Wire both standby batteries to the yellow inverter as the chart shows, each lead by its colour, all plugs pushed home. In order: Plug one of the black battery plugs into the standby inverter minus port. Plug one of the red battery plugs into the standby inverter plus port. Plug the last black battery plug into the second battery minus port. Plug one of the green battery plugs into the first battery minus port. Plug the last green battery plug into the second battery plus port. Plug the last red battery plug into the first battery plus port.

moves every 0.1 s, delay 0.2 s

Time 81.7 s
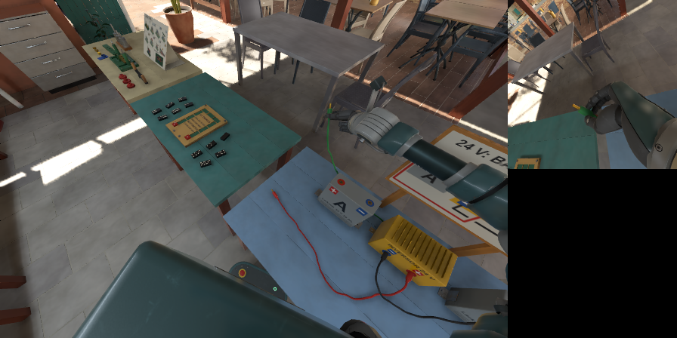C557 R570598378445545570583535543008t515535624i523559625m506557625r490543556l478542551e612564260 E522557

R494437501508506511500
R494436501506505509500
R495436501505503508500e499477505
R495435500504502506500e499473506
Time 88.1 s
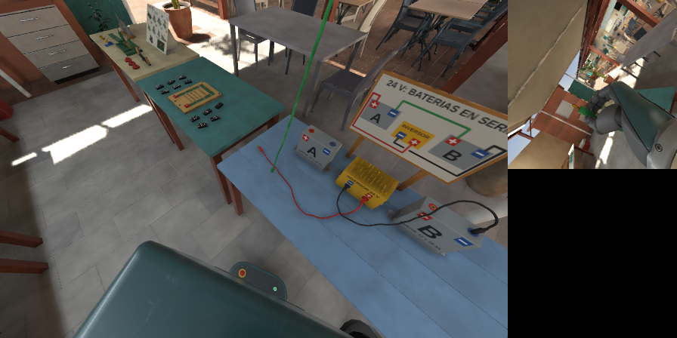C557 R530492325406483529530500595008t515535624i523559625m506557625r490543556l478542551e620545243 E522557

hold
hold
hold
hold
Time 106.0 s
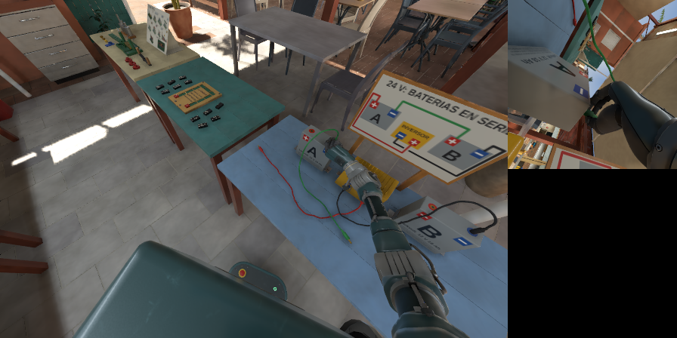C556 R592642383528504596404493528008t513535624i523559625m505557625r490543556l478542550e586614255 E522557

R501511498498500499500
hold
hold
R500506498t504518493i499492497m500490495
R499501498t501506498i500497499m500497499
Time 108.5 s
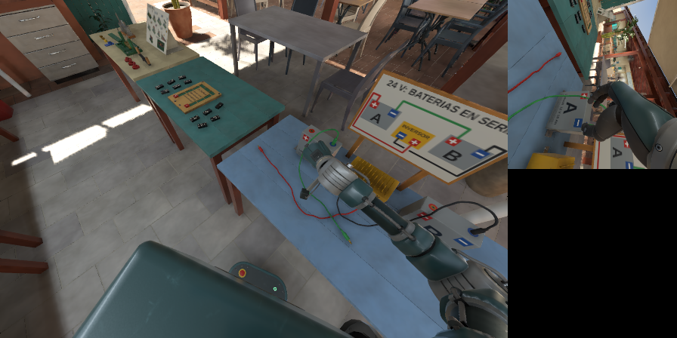C557 R559629349547576545445486582042t515518624i524575625m506575625r490540566l478539559e604600246 E522557

R499500500500500500500
R499500499
hold
B502500495
B504500486
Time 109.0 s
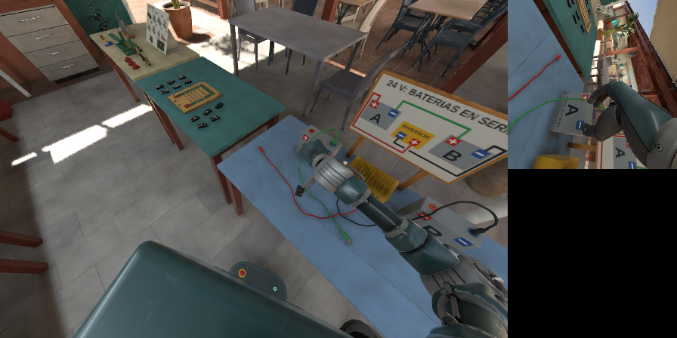C557 R557629349546578543447486583042t515518624i524575625m506575625r490540566l478539559e602601248 E522557

B508500474
B511499464
B515499454
B517499445
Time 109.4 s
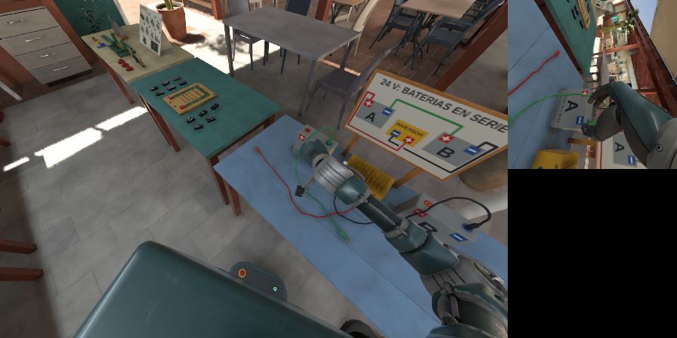C557 R557629350546578543447486583042t515518624i524575625m506575625r490540566l478539559e602601248 E522557

B519499436
B521498430
B523498425
B524498422
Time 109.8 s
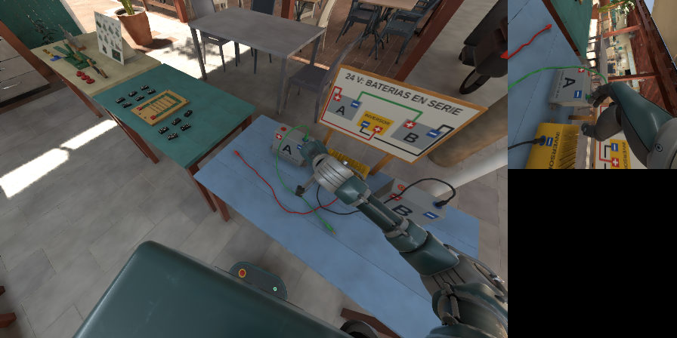C557 R557629349546578543447486583042t515518624i524575625m506575625r490540566l478539559e602601247 E522557

B524498420
B524497419
B524497420
B523498423
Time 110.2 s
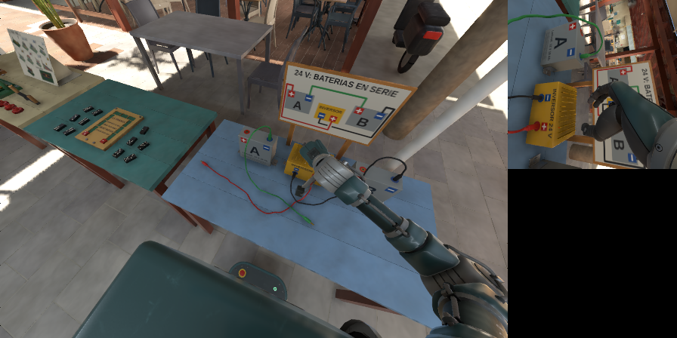C557 R557629349546578543447486583042t515518624i524575625m506575625r490540566l478539559e602601247 E522557

B522498427
B521498432
B519499439
B516499448
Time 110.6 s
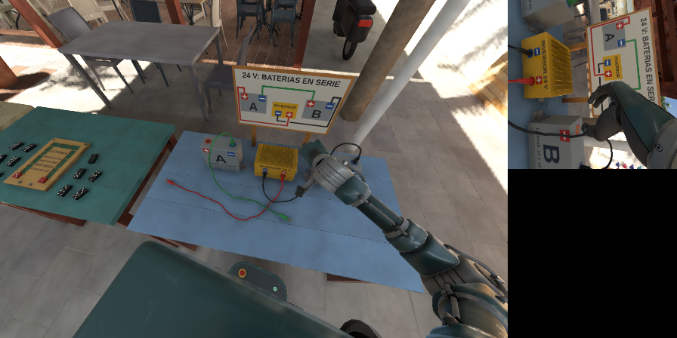C557 R557629349546578543447486583042t515518624i524575625m506575625r490540566l478539559e602601247 E522557

B513499457
B510499467
B506500477
B503500488
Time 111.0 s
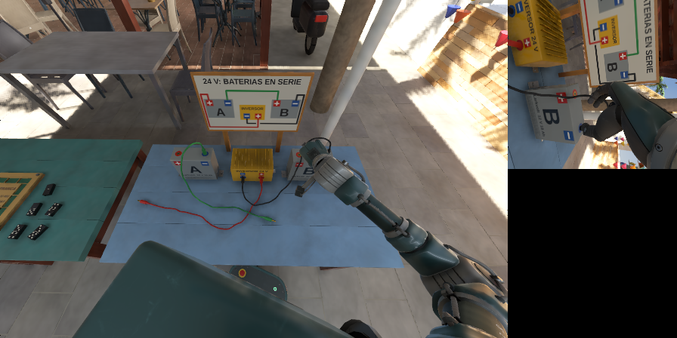C557 R556629349546578543446486583042t515518624i524575625m506575625r490540566l478539559e602601247 E522557

hold
hold
hold
hold
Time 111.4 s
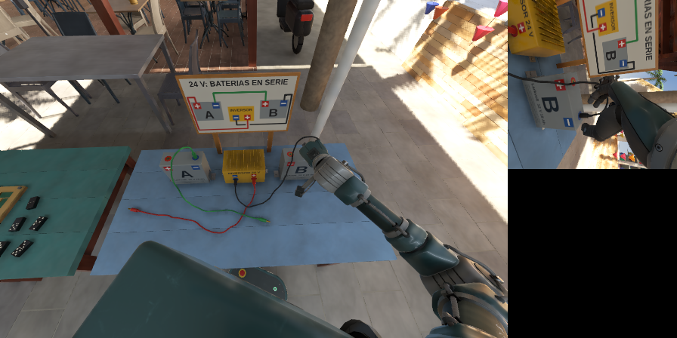C557 R556629349546578543446486583042t515518624i524575625m506575625r490540566l478539559e602601247 E522557

R498498499
R493491494500499500500
R487483488499496501500
R477478479498490502500
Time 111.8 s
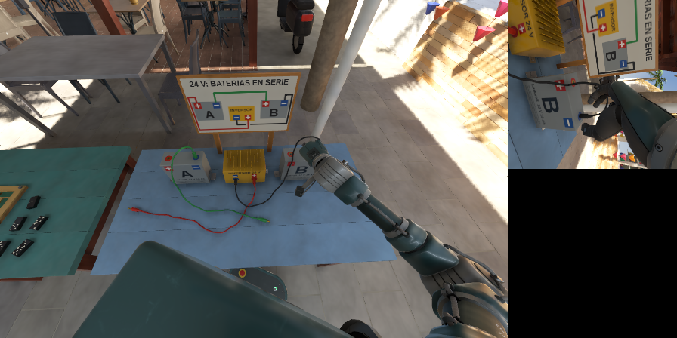C557 R556628349546578543446486583042t515518624i524575625m506575625r490540566l478539559e602601247 E522557

R469479472496483504500
R467487470494477505500
R469496472493474505500
R473503476492474504500
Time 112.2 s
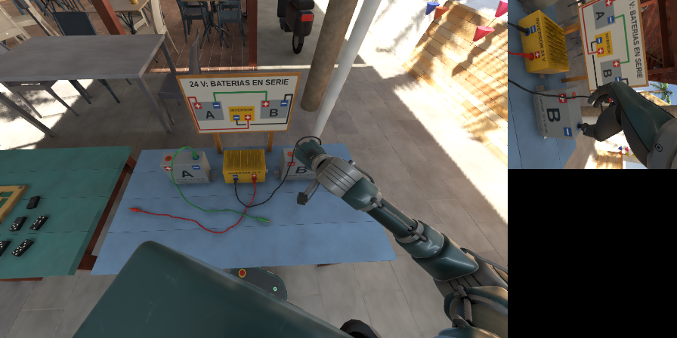C557 R546620340534581547433487573042t515518624i524575625m506575625r490540566l478539559e605597246 E522557

R476507479492474504500
R478510481491473503500
R480512483491473502500
R481513485491474502500
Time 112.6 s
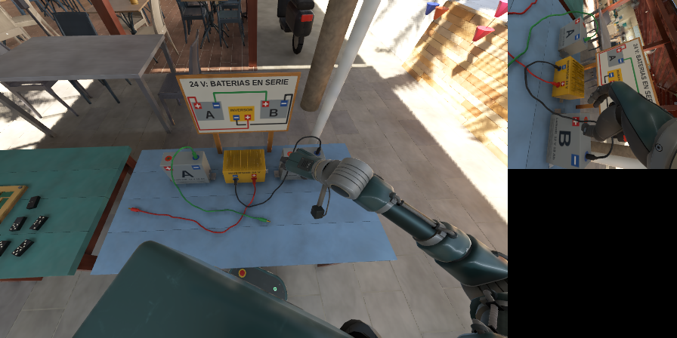C557 R534622330512588546411489544042t515518624i524575625m506575625r490540566l478539559e611589245 E522557

R482514486491474501500
R483515487491474500500
R483516488491474500500
R483516489492474499500
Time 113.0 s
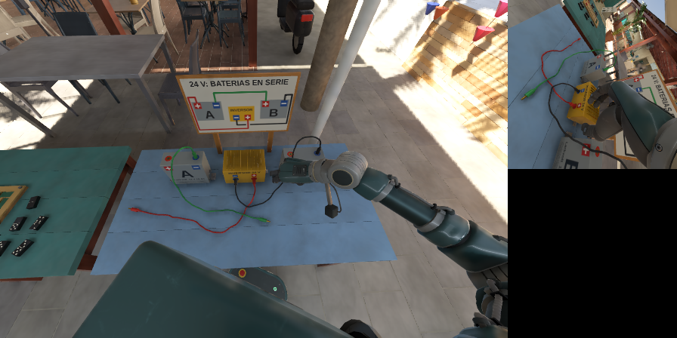C557 R526628323495593536401491508042t515518624i524575625m506575625r490540566l478539559e611584249 E522557

R484517489492474498500
R485519489492473497500
R485520490492473496500
R485521490493474495500
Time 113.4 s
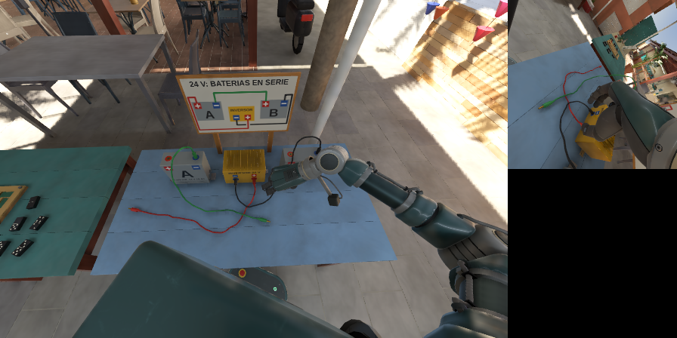C557 R520635318485597520405491471042t515518624i524575625m506575625r490540566l478539559e605586259 E522557

R486522491494474494500e473503530
R487525491494474494500e470503530
R487526492495474493500e466504529
R487529492495474493500e463507526
